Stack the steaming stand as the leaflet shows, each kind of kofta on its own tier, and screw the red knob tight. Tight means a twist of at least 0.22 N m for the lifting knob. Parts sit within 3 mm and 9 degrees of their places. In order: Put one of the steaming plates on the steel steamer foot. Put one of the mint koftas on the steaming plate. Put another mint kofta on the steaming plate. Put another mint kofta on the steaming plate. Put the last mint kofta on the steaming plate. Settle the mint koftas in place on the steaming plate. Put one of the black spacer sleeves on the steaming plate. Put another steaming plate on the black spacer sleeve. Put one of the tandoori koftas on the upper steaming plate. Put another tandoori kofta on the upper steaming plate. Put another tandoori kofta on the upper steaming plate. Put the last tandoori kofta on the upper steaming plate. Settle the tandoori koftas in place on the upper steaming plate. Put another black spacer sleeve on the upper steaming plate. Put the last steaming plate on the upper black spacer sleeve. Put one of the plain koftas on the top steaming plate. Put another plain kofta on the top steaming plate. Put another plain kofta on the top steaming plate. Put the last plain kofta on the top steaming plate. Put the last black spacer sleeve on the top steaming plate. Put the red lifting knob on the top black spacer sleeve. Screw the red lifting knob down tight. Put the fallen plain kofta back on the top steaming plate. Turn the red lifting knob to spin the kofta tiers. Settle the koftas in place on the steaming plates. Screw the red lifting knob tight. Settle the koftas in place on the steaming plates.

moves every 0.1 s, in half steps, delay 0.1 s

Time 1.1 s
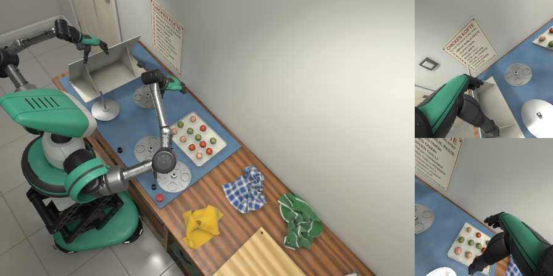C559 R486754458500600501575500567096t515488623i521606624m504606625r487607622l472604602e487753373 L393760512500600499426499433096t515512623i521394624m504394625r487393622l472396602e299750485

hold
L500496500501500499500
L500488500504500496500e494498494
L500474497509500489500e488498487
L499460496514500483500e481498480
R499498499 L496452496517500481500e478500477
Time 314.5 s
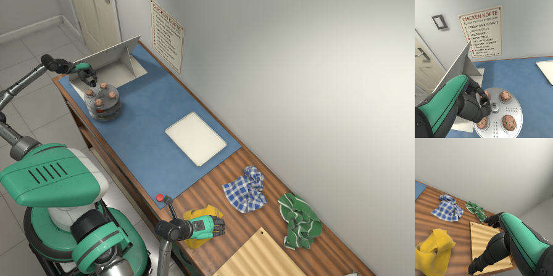C559 R529761311523597507593476528096t515488623i521606624m504606625r487607622l472604602e486769231 L390780487539591483460500409008t515470624i516438626m507455563r490457556l478458551e308759410

Lm500500501r500501501l500500501
hold
Lt501492498m500500502
hold
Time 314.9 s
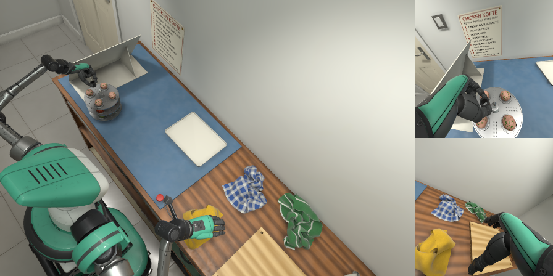C559 R529761311523597507593476528096t515488623i521606624m504606625r487607622l472604602e486769231 L390780487539591483459500409009t515471625i515438626m507455563r490458557l478458552e307759410

hold
L514502497
L527506496
L531512495
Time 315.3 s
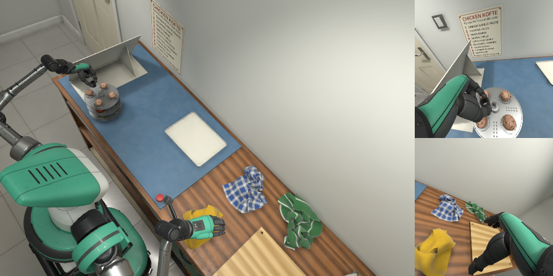C559 R529761311523597507593476528096t515488623i521606624m504606625r487607622l472604602e486769231 L390780487539591483460500409009t515470625i515438626m507455565r490458557l478458552e308759410

L527514496
L516512499
L506514500
L500520500
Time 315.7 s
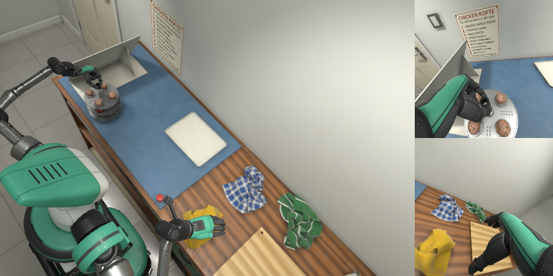C559 R529762311523597507593476528096t515488623i521606624m504606625r487607622l472604602e486769231 L396783486539591483459500409009t515470625i515438626m507455565r490458557l478458552e309759412

L499524499
L500530500
L500534500
L500532500
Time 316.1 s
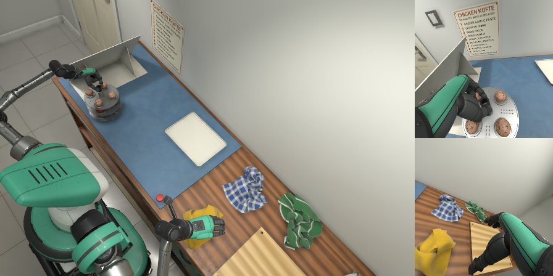C559 R529761311523597507593476528096t515488623i521606624m504606625r487607622l472604602e486769231 L396787486539591483459500409009t515470625i515438626m507455565r490458557l478458552e308759412

L500526500t500494498i501506498
L500516500t500498500i500502500
Lt500501500i500499500
Lt500501500i500499500
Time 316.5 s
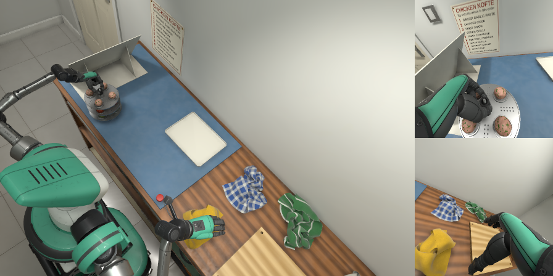C559 R529761311523597507593476528096t515488623i521606624m504606625r487607622l472604602e486769231 L396793486539591483459500409010t515471625i515437626m507455565r490458557l478458552e308759411

Lt500502500i500498500
Lt500502500i499498500
Lt500505500i499494500m500500501r500501501l500501501
Lt500507499i500491499m500499503r500500502l501501504
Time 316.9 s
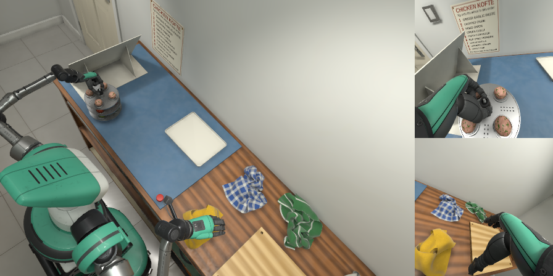C559 R529761311523597507593476528096t515488623i521606624m504606625r487607622l472604602e486769231 L396793486539591483459500409013t515473625i515435626m507455565r490458557l478458552e308759411

Lt500505499i500493499m499501506r500502506l500500503
L500500500t500502500m499501506l500500503
Li500499500m499501505r500500504
L501488499i500501500m500501503r500500502l500500502
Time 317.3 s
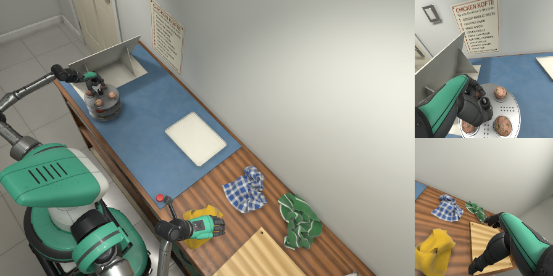C559 R529761311523597507593476528096t515488623i521606624m504606625r487607622l472604602e486769231 L396793486539591483459500409023t515479624i515427625m506456570r490460562l478459555e308759411

L506468497500502500500m500500502r500500502e504510510
L523446489501510501500m500500502r500500502
L549432478503522506500r500500502l501502502
L579434463505534509500l501502502
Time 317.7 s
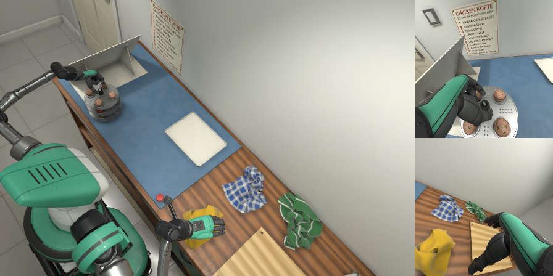C559 R529761311523597507593476528096t515488623i521606624m504606625r487607622l472604602e486768231 L397787485538591482457500410022t515479625i515427625m506457573r490460565l478459557e309760413

L603444448507542510500l501501501
L615458435508546511500t500505500i500495500l500500501
L616468427508546511500t500511500i500489500
L612472420510544510500i500490500
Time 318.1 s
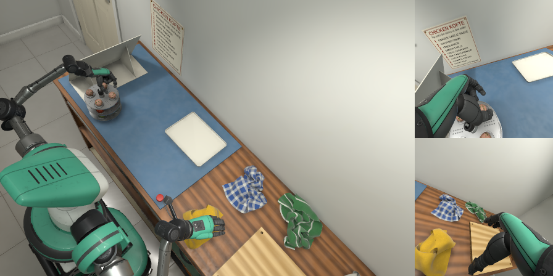C559 R529761311523597507593476527096t515488623i521606624m504606625r487607622l472604602e486768231 L416776476526594478435500424023t515480625i515426625m506457574r490460566l479461559e321767428

L609476415510542507500
L605476407511540506500e611520549
L601476403511536506500e608506538
L597476399511532506500
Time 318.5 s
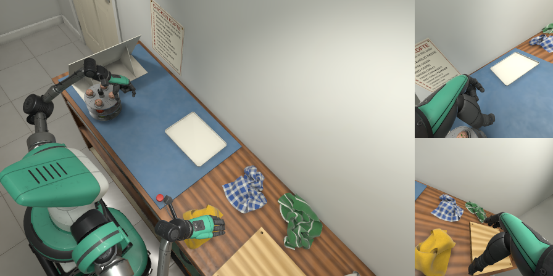C559 R529761311523597507593476528096t515488623i521606624m504606625r487607622l472604602e486768231 L438771459514597478415500447038t515489625i515417625m506456574r490460566l478461560e344775441

L593478394510530504500
L587482392508528503500
L583486390508528503500
L579490386510526502500
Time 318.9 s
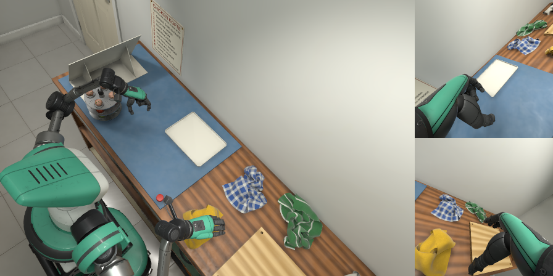C559 R529761311523597507593476527096t515488623i521606624m504606625r487607622l472604602e486769231 L456767438506598483406500466038t515490625i515417625m506456574r490460566l478461560e366774446

L576494383510524502500e592478489
L570502380510522502500
L563512375508522500500
L555526375508520500500
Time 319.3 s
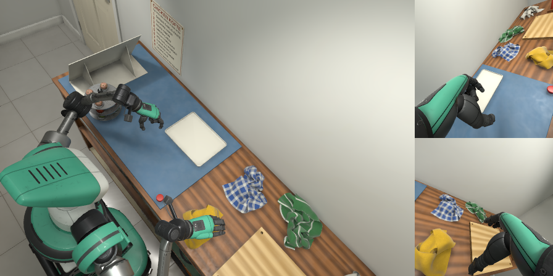C559 R529761311523597507593476527096t515488623i521606624m504606625r487607622l472604602e486769231 L472766415501599489401499483038t515490625i515417625m506456574r490460566l478461560e386769444

L546540375507518499500
L535556381507516499500
L522570384506514500500
L511584393506512500500
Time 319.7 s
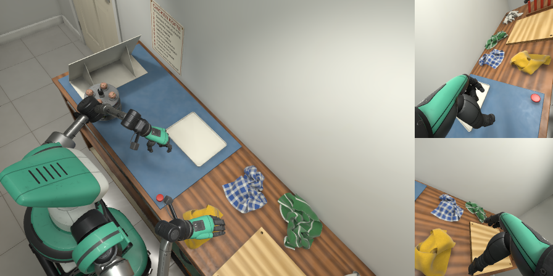C559 R529762311523597507593476527096t515488623i521606624m504606625r487607622l472604602e486769231 L482774390500600495400500496038t515490625i515417625m506456574r490460566l478461560e401769438

L503594402504510499500e533528479
L498606414504508499500
L492614425
L489618439500504500500
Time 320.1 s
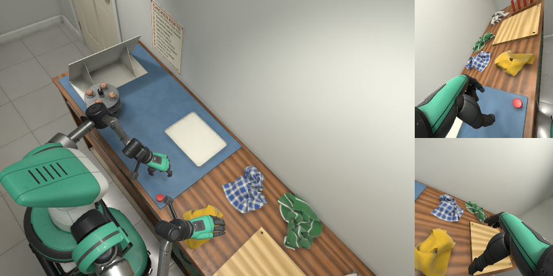C559 R529761311523597507593476528096t515488623i521606624m504606625r487607622l472604602e486768231 L483792370500600499400500503038t515490625i515417625m506456574r490460566l478461560e409775434

L490612455
L492594474501502499500
L496570487
L499540496500500500500e496514501
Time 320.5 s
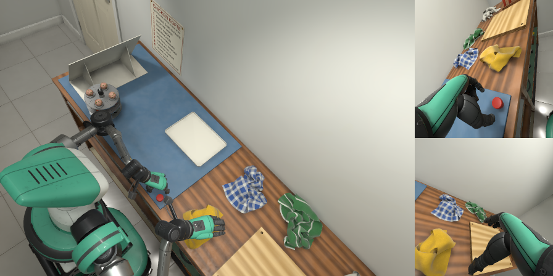C559 R529762311523597507593476528096t515488623i521606624m504606625r487607622l472604602e486768231 L481814360500600500400500505038t515490625i515417625m506456574r490460566l478461560e411786431

L499518499
hold
hold
hold
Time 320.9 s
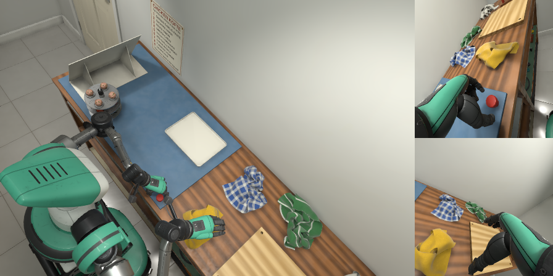C559 R529761311523597507593476527096t515488623i521606624m504606625r487607622l472604602e486769231 L481820359500600500400500505038t515490625i515417625m506456574r490460566l478461560e410788431

hold
L508504500
L516510499
L514524497
L506536497t500496500i500503500
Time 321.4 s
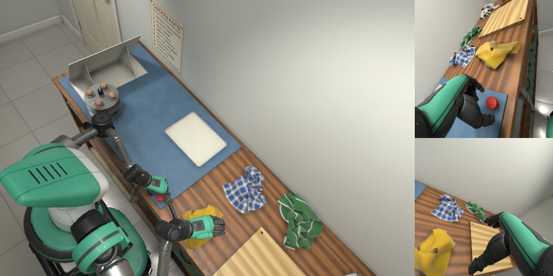C559 R529761311523597507593476528096t515488623i521606624m504606625r487607622l472604602e486769231 L483821359500600500400500505038t515490625i515417625m506456574r490460566l478461560e411788431

L500538500t500494500i500505500
L499530501t500494500i500505500
L499516501t500496500i500505500
L500508500t500496500i500505500
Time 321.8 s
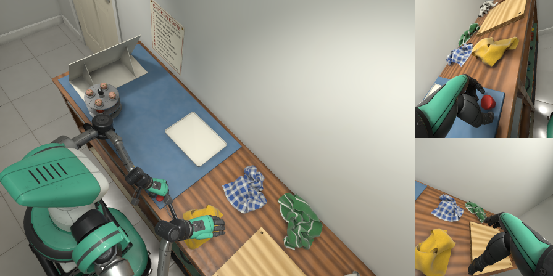C559 R529761311523597507593476528096t515488623i521606624m504606625r487607622l472604602e486769231 L483828359500600500400500505030t515484625i515421625m506456574r490460566l478461560e410791430

Li500505500
Lt500496500i500505500
Lt500495500i500505500
Lt500495500i500505500
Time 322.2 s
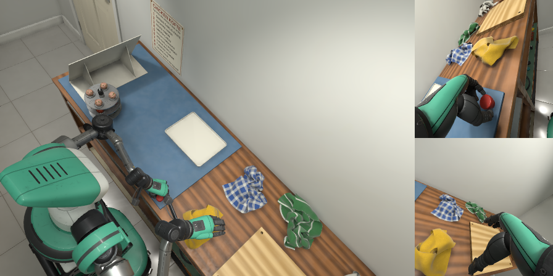C559 R529761311523597507593476528096t515488623i521606624m504606625r487607622l472604602e486769231 L483829359500600500400500505024t515480625i515427625m506457574r490460566l478461560e410792430

Lt500495500i500505500
Lt500495500i500505500
Lt500497499i500504499
Lt501491498i501509498m500500498r500500498l501500498
Lt501486496i502514496m500500497r500500497
L500488500t501485496i502514496m500500497l501500497
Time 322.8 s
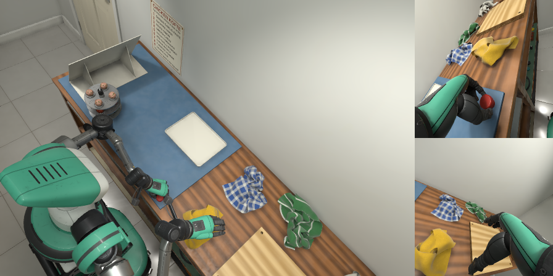C559 R529761311523597507593476528096t515488623i521606624m504606625r487607622l472604602e486769231 L483829359500600500400500505018t515477625i515431625m506457574r490460566l478461559e410792430

L499466501t501485496i502515496m500500497r500500497
L501432507m500500497r500500497l501500497
L502402517m500500497r500500497e507448507
L505380531m500500497r500500497l500500498
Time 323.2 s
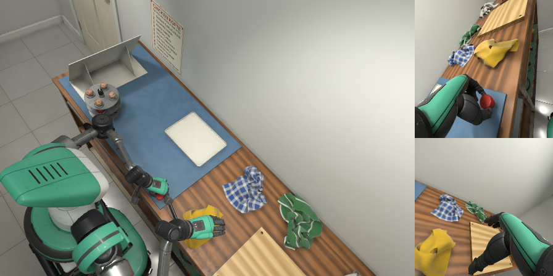C559 R529762311523597507593476528096t515488623i521606624m504606625r487607622l472604602e486769231 L483822360500600500400500505017t515476624i516431625m506456570r490460562l479461556e410789431

L506370547500498500500m500500497r500500497l500500498
L504372562
L503376575500498500500m500500497r500499497l500499498
L497384586500496500500
